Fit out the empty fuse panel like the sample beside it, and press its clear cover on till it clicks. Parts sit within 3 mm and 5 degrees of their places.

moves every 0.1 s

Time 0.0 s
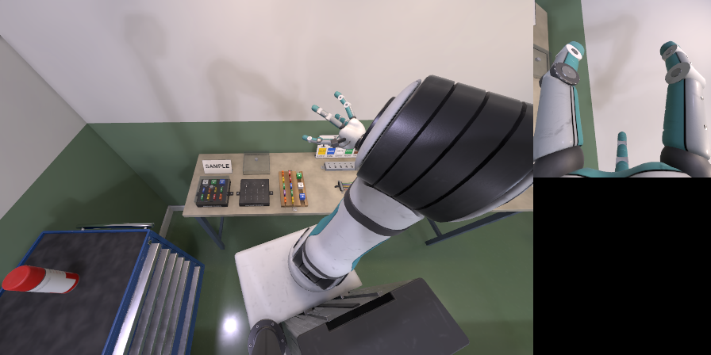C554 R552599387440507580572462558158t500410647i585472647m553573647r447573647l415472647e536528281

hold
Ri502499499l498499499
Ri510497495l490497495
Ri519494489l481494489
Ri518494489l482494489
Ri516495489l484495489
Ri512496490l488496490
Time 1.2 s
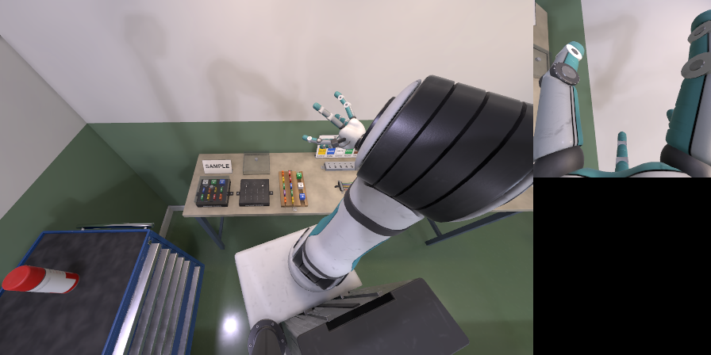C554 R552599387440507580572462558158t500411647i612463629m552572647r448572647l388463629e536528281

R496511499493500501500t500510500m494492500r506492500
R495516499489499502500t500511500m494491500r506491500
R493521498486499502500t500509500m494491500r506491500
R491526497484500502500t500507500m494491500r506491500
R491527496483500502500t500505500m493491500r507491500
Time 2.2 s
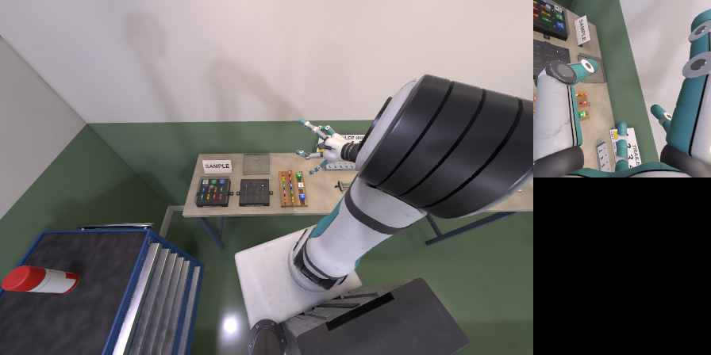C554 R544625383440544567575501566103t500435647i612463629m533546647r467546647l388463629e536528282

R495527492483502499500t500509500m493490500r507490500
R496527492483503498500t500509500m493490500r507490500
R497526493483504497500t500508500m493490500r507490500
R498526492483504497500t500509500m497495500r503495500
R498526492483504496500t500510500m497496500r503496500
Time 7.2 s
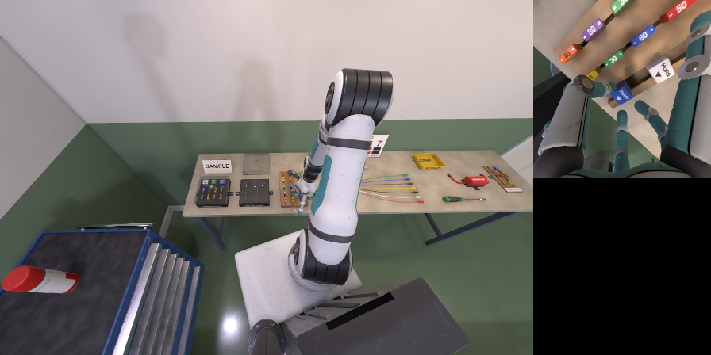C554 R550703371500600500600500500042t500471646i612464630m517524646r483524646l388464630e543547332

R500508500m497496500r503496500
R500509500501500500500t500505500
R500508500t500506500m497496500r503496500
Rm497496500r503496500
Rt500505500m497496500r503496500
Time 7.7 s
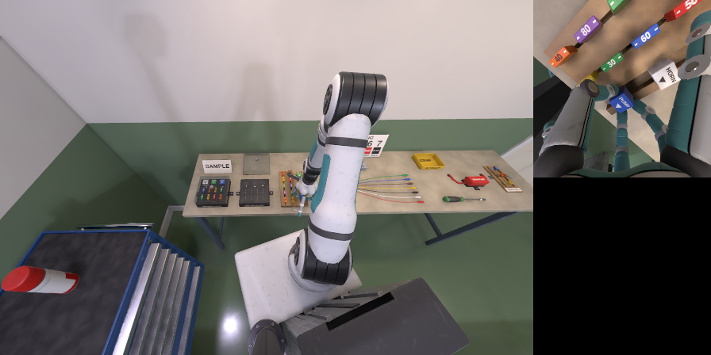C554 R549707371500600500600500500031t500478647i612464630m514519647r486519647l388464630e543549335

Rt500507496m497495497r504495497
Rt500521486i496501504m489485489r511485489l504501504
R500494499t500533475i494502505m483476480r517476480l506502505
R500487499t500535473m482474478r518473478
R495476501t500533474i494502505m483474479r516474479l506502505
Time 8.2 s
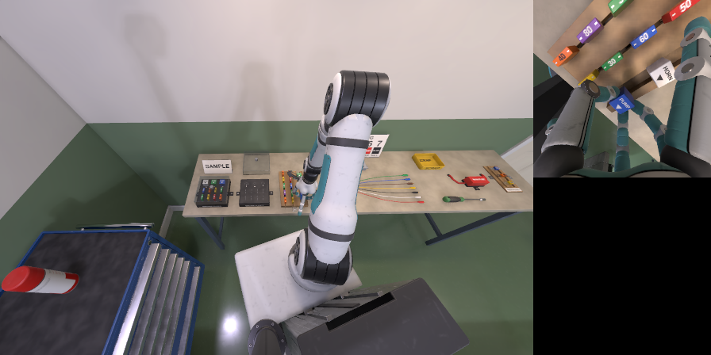C554 R549705371500600500600500500025t500481645i607465634m511518645r489518645l393465634e543548333

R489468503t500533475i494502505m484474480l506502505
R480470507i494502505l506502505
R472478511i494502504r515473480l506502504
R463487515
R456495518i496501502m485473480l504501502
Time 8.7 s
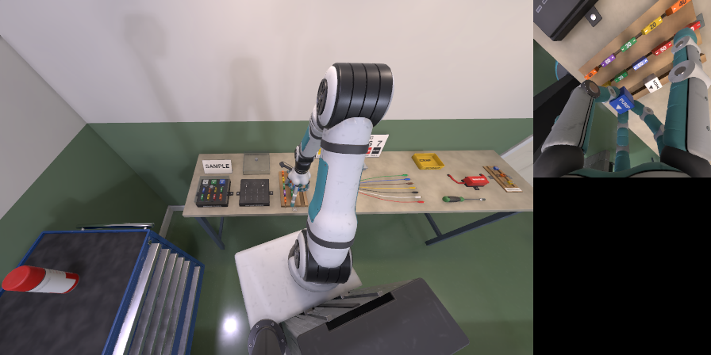C554 R537692377500600500600500500025t500481645i599468640m511518645r489518645l401468640e535541325

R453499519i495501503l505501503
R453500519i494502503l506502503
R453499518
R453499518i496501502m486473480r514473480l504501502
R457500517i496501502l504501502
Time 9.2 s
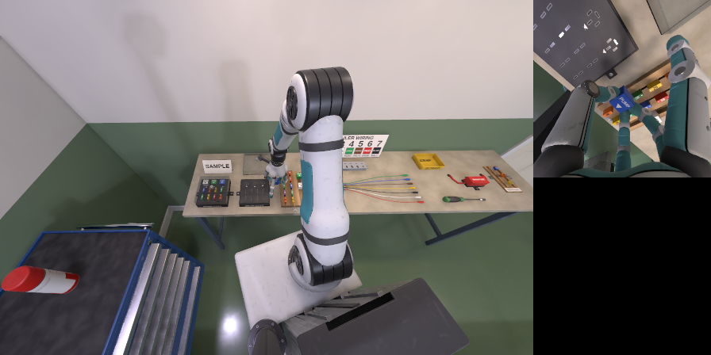C554 R511692387501600500600499500021t500481645i593470643m506517644r494517644l407470643e523546330

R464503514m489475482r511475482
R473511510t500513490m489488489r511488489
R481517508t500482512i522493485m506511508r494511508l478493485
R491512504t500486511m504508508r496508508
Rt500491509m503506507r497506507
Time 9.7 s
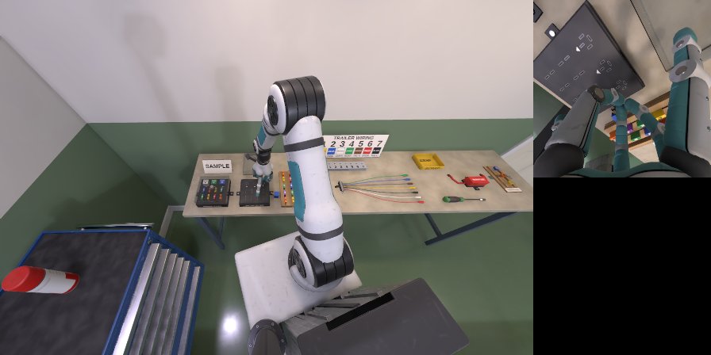C554 R497697393501600500600499500011t500488643i605466636m509511644r491511644l395466636e516552336

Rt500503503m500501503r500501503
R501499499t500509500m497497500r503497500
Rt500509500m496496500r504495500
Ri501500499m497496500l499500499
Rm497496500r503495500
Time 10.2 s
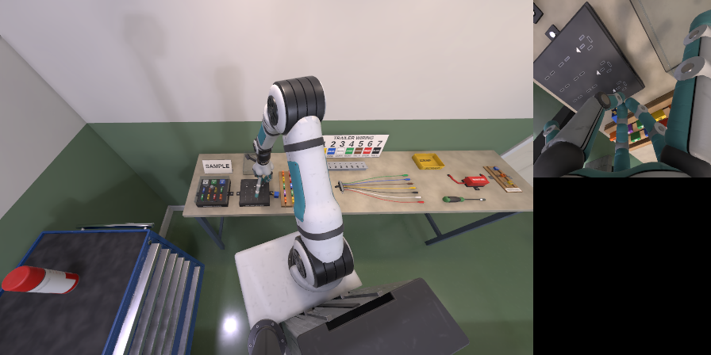C554 R497697393500600500600500500004t500495647i612464630m507510647r493510647l388464630e515552336

R502499499500499500500t500493499m500500499r500501499
R503500498500496500500t500491500m501502499r499502499
R505500496500491500500i502499498l498499498
R508501494500485500500
R510501492500480500500t500499500
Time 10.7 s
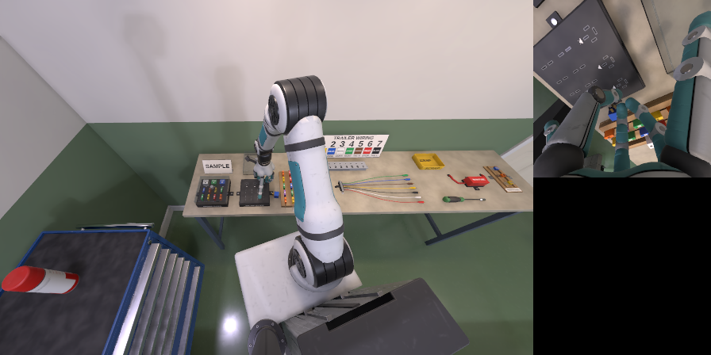C554 R499698392500600500599500514011t500487647i612464630m508511646r492511647l388464630e516552335

R511502491500476500500i501500499l499500499
R512502490500474500500
R513503489500473500500
R513503490500472500500
R513503489500472500500
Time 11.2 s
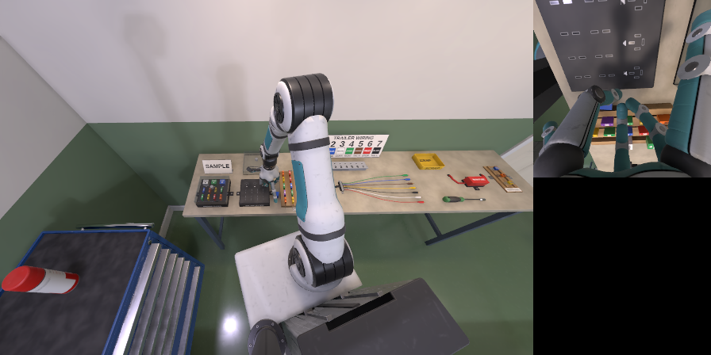C554 R505700387500600500581500559011t500487647i613464629m508511646r492511647l387464629e519550335

R513502489500473500500
R513502489500473500500
R513503490500472500500
R513503490500472500500
R512503490500474500500
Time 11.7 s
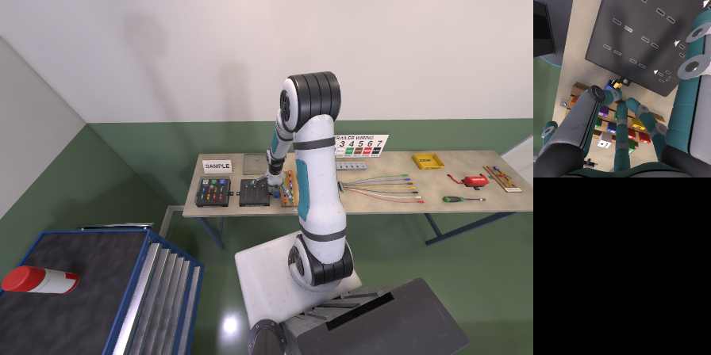C554 R511701381500600500540500592011t500487647i613464629m508511646r492511647l387464629e522549334

R510503492500478500500
R508505493500483500500
R505508495500489500500
R503508497500495500500
R502504499
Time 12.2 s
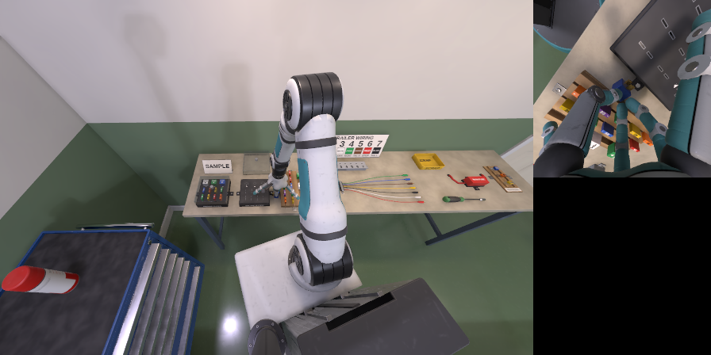C554 R515705378500600500514500599011t500487647i613464629m508511646r492511647l387464629e523550335

hold
hold
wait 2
R500500500
R501501501
R501502501
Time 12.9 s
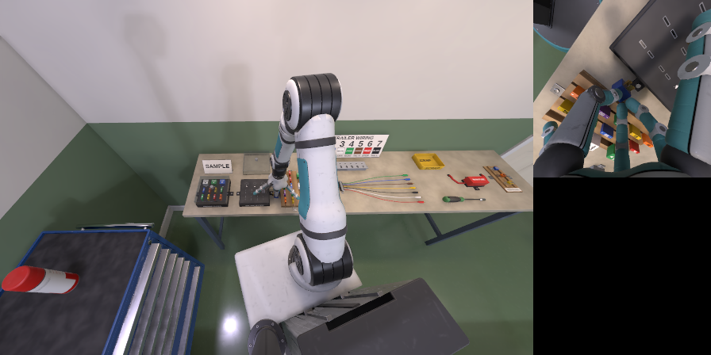C554 R515706379500600500514500599011t500487647i613464629m508511646r492511647l387464629e523551336

R501502500
R501502499
R501501499
R501501499
R501502500
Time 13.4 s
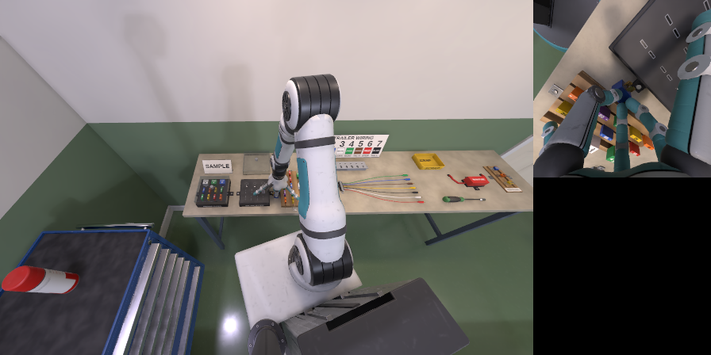C554 R515707379500600500514500599011t500487646i613464629m508511646r492511646l387464629e523551337

R500502500
R501499499
hold
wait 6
R500500500
R500501499500499500500
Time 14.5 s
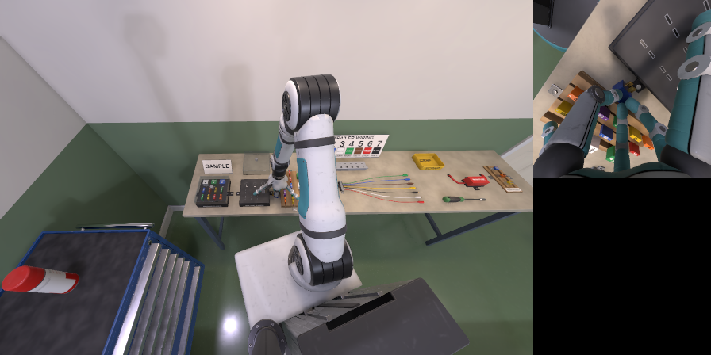C554 R515707379500600500514500599011t500487646i613464629m508511646r492511646l387464629e523551337

R500501494500498500500
R499501488500498500500
R498501484500497500500t500498501
R498501482500496500500
R498501482500496500500m500500501
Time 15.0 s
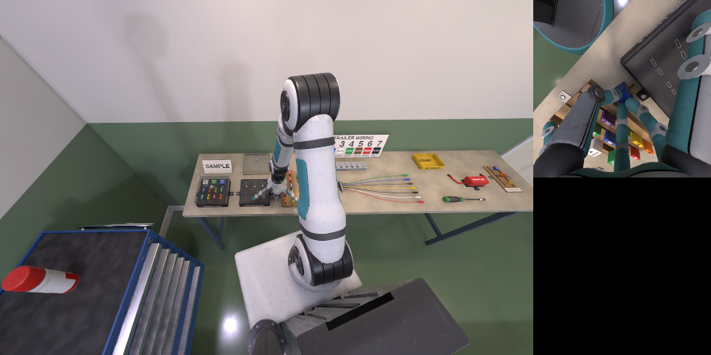C554 R514707372500600501508499600011t500486647i613464629m508511646r492510646l387464629e522550335

R498500481499496500500
R498500481499495500500t500501500
R498501482500495500500r500501501
R499501483500496500500
R499501486499497500500m501501501
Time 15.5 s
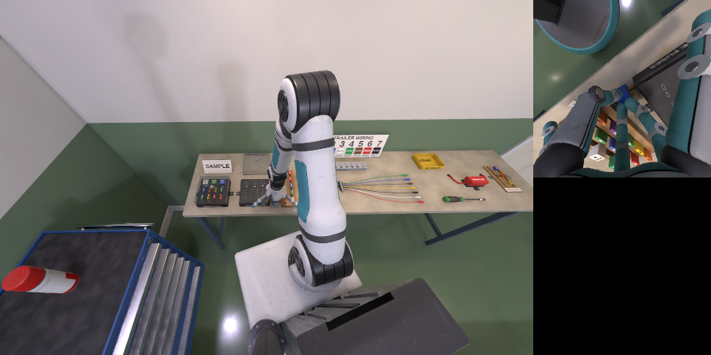C554 R512707364500600500500500600010t500487647i613464629m507510646r492510646l387464629e520548332

R500501491
Rm501502501
R501501498500500500500r499501501
hold
Rr499502501
hold
Rt500499500m502504501r498503501
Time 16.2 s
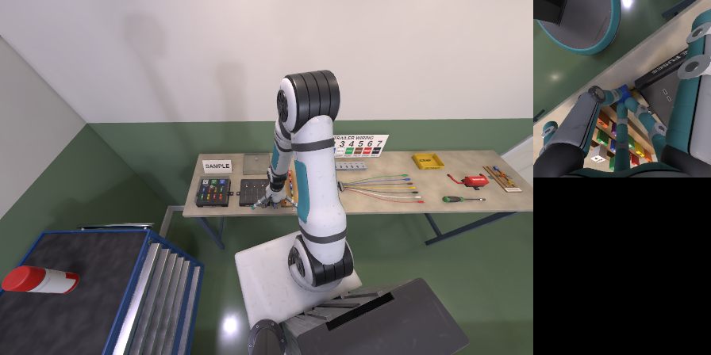C554 R512707362500600500500500600010t500487647i613464629m507510646r493510646l387464629e520547332

R501499499t500495500m504507501r496506501
R501497499t500492500m507511501r493510501
R501496499t500489500m509512500r491512500
R501496499t500489500
R501497499m504505500r496505500
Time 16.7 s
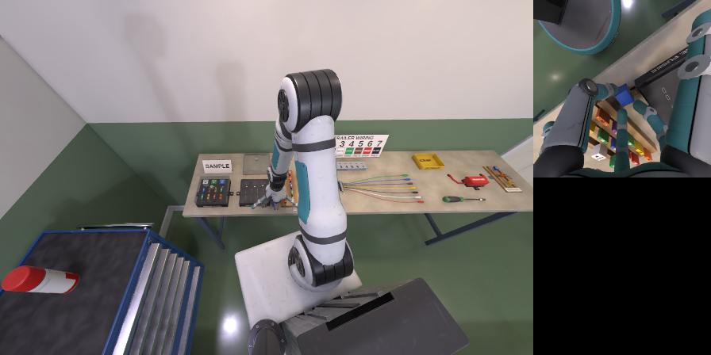C554 R512706362500600500500500600038t500474647i613464629m516522647r484522647l387464629e520547331

hold
hold
hold
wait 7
R501504503500502500500
R502508506500504500500
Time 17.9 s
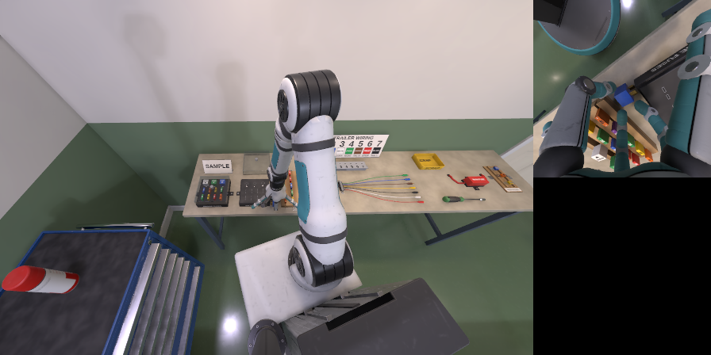C554 R512707363500600500502500600041t500472647i613464629m517523647r483523647l387464629e520547332

R502511506
R501512503
R501508500
hold
Rm501499500
hold
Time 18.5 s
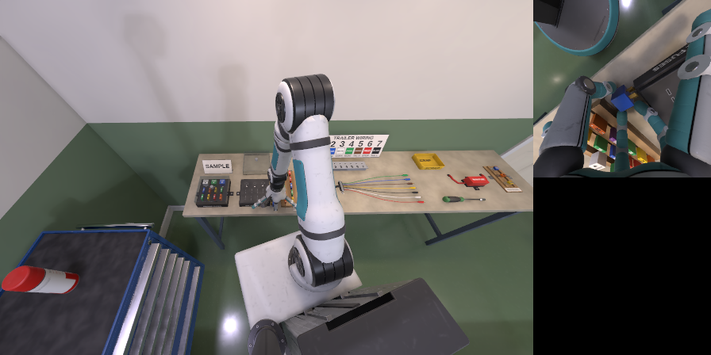C554 R512711364500600500503500600040t500472647i613464629m516523647r483523647l387464629e519551336

Rm502499500
hold
Rt500502500m500498500r501498500
Rt500506500m498496500r503496500
Rm498496500r503495500
Rt500506500m497496500r503495500
Rt500506500m497496500r504495500
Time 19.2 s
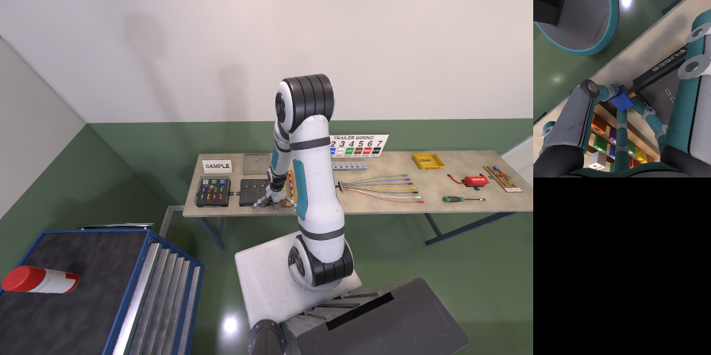C554 R512711364500600500503500600031t500478647i613464629m514520647r486519647l387464629e519551336

Rt500501500m499498500r501499500
Rt500504498i499500501m499497499r503497498l501500501
Rt500507496i495501504m497495497r504494496l505501504
Rt500509495i494502505m496494496l506502505
Rt500510495i494502505m495494496r504493496l506502505
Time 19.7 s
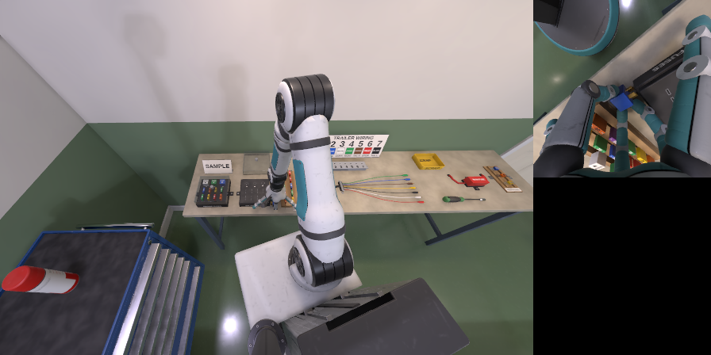C554 R512711364500600500503500600028t500479647i608465633m513518646r487518647l392465633e519551336

Ri494502505l506502505
Rt500509496i494502505m496494497l506502505
Ri494502505r504493497l506502505
Ri494502504m497494497l506502504
Ri494502504l506502504
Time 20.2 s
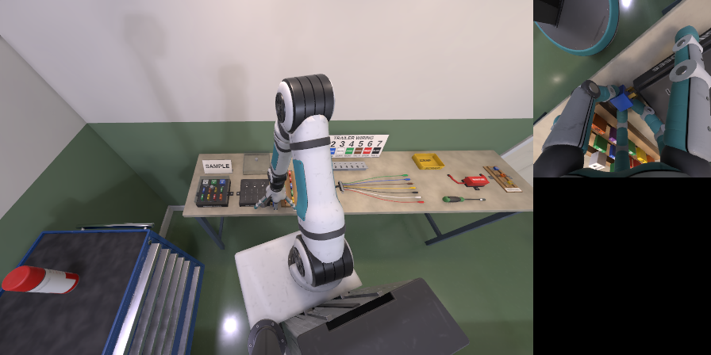C554 R512711364500600500503500600028t500479647i600468639m513519646r487518647l400468639e519551336

Ri494502504l506502504
Ri494502503l506502503
hold
hold
R501497499i496501502r503492496l504501502
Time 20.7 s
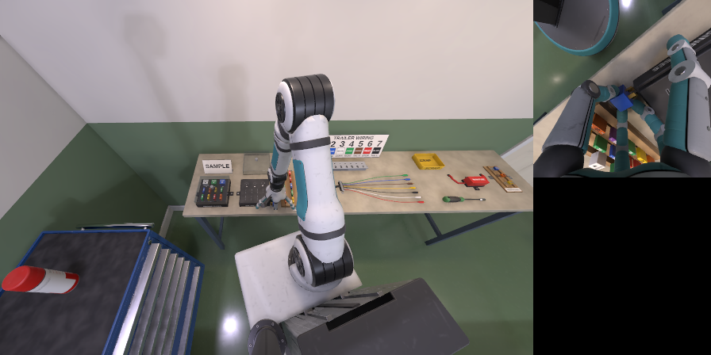C554 R512711364500600500503500600028t500479647i593470643m513519646r487518647l407470643e519551336

R501495499
R501492499
R501490499500501500500
R501486499
R501483499
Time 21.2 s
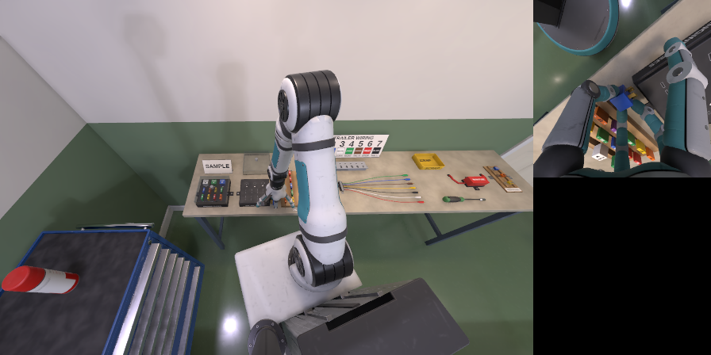C554 R512706364500600500504500600028t500479647i590471645m513518646r487518647l410471645e520548332

R501484499
R501486499
R500491500i499500500m498493498l501500500
hold
hold
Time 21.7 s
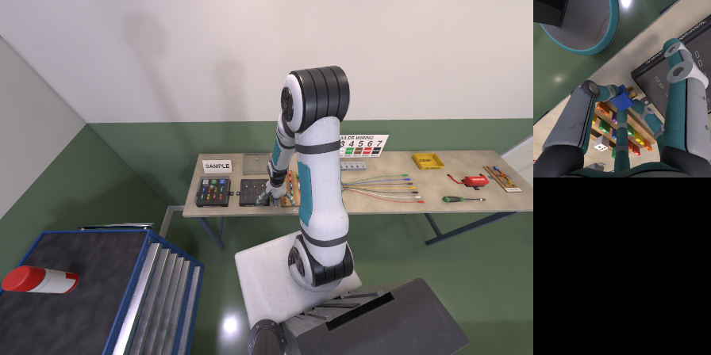C554 R512701364500600500504500600028t500479647i589471645m513518647r487518647l411471645e521544327

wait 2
R501499500
R501499501 B498500500
R500499503 B496500500
R499499504 B495500500
R499499506 B493500500
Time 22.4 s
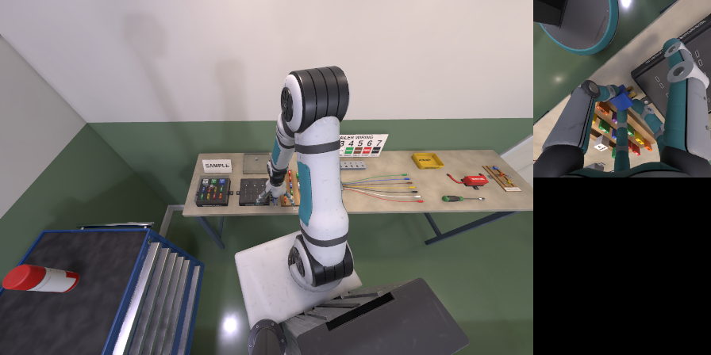C554 R512701366500600500504500600028t500479647i589471645m513518647r487518647l411471645e521544328

R498500508 B491500500
R498500508 B490500500
R497499509r502493497 B489500500
R497499511 B487500500
R496499513 B486500500
